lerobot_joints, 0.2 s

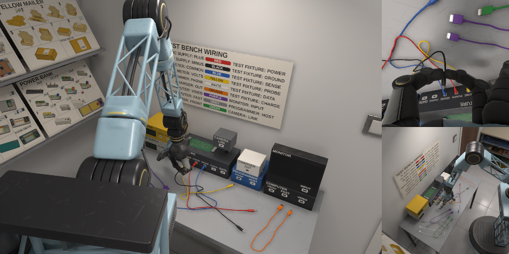R joints -4 51 -8 114 10 14 -59, 647 -40 93, 3 -6 -100, 66 75 -3, 0, tips 0 -14 157, 30 126 155, 0 7 160, -30 126 156. Torso joints 677. Base. Camera -403 -237 975, 85 12 -52, 15 -99 2
{"j1.pos": -4.4, "j2.pos": 50.8, "j3.pos": -7.9, "j4.pos": 113.9, "j5.pos": 10.0, "j6.pos": 13.8, "j7.pos": -58.7, "grip.pos": 0, "thumb_x.pos": 0.0, "thumb_y.pos": -14.3, "thumb_z.pos": 157.2, "index_x.pos": 30.3, "index_y.pos": 126.4, "index_z.pos": 155.4, "middle_x.pos": 0.0, "middle_y.pos": 7.0, "middle_z.pos": 159.6, "ring_x.pos": -30.3, "ring_y.pos": 126.1, "ring_z.pos": 155.7, "t1.pos": 677.0, "forward.pos": 0.0, "left.pos": 0.0, "turn_left.pos": 0.0}

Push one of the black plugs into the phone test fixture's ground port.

{"j1.pos": -6.6, "j2.pos": 53.4, "j3.pos": -6.7, "j4.pos": 106.7, "j5.pos": 6.6, "j6.pos": 16.6, "j7.pos": -66.2, "grip.pos": 0, "thumb_x.pos": 0.0, "thumb_y.pos": -12.1, "thumb_z.pos": 156.8, "index_x.pos": 30.3, "index_y.pos": 126.6, "index_z.pos": 155.1, "middle_x.pos": 0.0, "middle_y.pos": 3.3, "middle_z.pos": 158.2, "ring_x.pos": -30.3, "ring_y.pos": 126.1, "ring_z.pos": 155.8, "t1.pos": 677.6, "forward.pos": 0.0, "left.pos": 0.0, "turn_left.pos": 0.0}
